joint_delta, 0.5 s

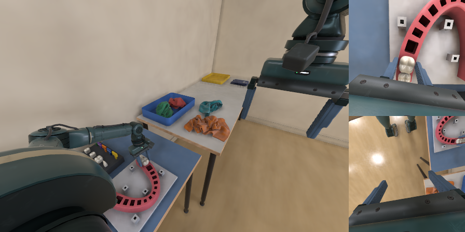R joints 125 11 -94 80 -56 98 -109, 417 6 493, 0 0 -100, 0 100 0, 110. L joints 31 71 -52 83 87 -71 86, 394 459 65, -3 -18 -98, -99 15 0, 46. Torso joints 435. Base. Camera 103 52 646, 70 49 -52, 58 -82 0

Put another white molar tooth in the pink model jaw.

L513532516536516469513500 B500500500
